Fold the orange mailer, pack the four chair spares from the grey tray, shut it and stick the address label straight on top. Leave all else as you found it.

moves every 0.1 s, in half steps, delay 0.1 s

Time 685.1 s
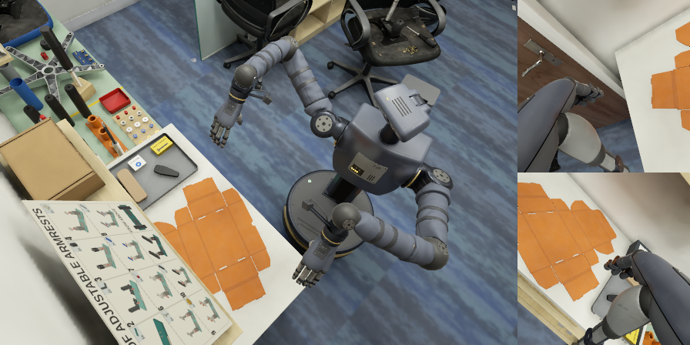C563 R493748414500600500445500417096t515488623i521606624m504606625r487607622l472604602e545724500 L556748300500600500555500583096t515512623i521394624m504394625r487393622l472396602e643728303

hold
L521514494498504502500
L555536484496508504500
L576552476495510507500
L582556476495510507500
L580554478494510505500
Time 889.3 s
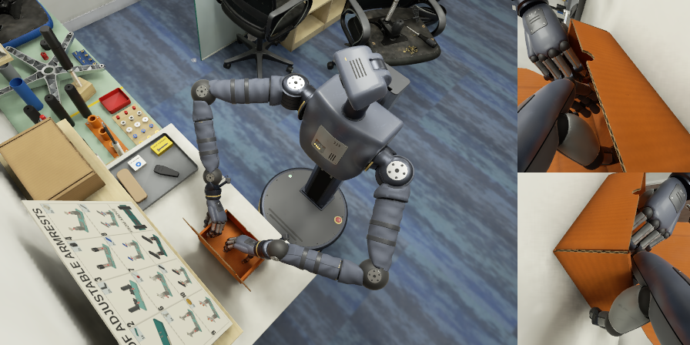C563 R476814344454575452570496429027t515526624i521568625m504568625r488569621l473570609e468734448 L504816320462587468569503428056t515489624i521417625m504417625r488416622l472414610e611756293

Ri500501500
hold
hold
hold
R502500500
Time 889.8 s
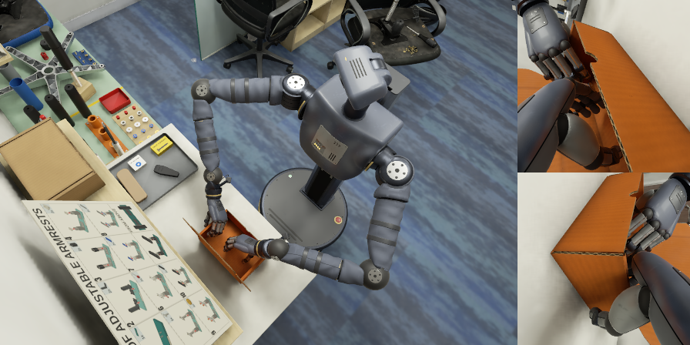C563 R476814344454574451570496429028t514526624i521569625m504568625r488569621l473570609e468733449 L504816320462587468569503428057t515489624i521417625m504417625r488416622l472414610e611756293

R502500500
R502500500
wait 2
R500498500 L502498500
R500488500e500486500 L502488500e502486500
R502472500e500470500 L500472500e500470500
R502458500e500458500 L500458500e500458500
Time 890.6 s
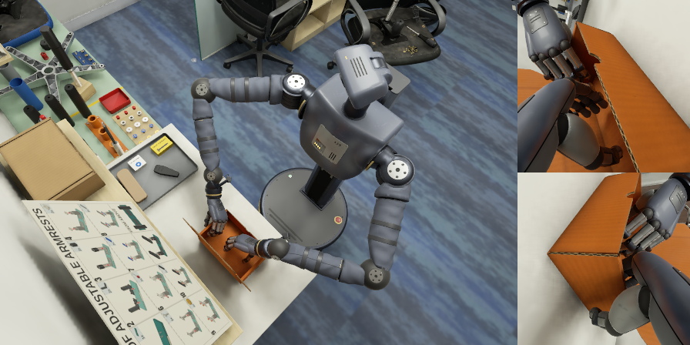C563 R476811344454574451570496428028t515526624i521569625m504568625r488569621l473570609e467730448 L504813320462587468569503428057t515489624i521417625m504417625r488416622l472414610e611753293

R502450502e500450500 L500450502e500454498
R500448500e500448500 L500448500e502454498
R500454500e500454500 L502454500e502458500
R500458500e500458500 L500460500e500458500
R500462500e500462500 L500462500e500460500
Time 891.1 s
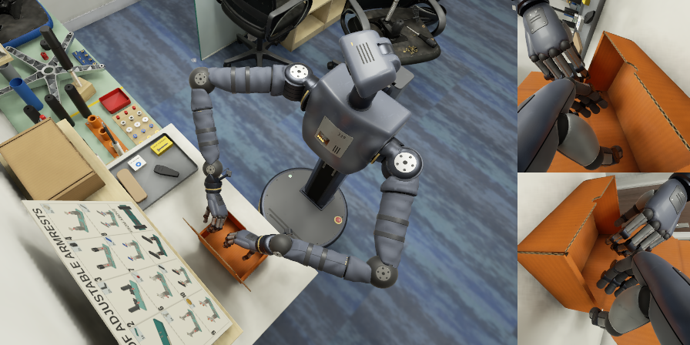C563 R476798344454574451570496429028t515526624i521569625m504568625r488569621l473570609e467717448 L504799320462587468569503428057t515489624i521417625m504417625r488416622l472414610e611741293

R500462500e500462500 L500460500e500460500
R500464500e500462500 L500464500e500460500
R500472500e500472500 L500474500e500466502
Re500486500 L500488500e500482502
R500498500 Le500494500
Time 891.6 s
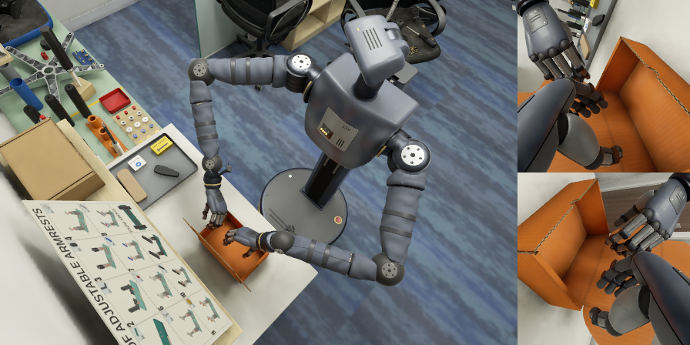C563 R476790344454574451570496428028t515526624i521569625m504568625r488569621l473570609e467709448 L504792320462587468569503428057t515489624i521417625m504417625r488416622l472414610e611731293

hold
hold
hold
R502498502
R504498504 L504498504 B502500500
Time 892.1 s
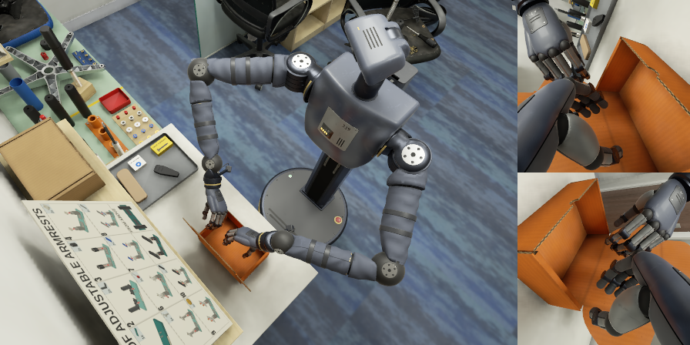C563 R476790344454574451570496429028t515526624i521569625m504568625r488569621l473570609e467709448 L504792320462587468569503428057t515489624i521417625m504417625r488416622l472414610e611731293

R507500507 L509498507 B505500500
R511500511 L511500511 B508500500
R514500515 L513502513 B510500500
R516500517 L518502518 B512500500
R520500518 L520500520 B513500500
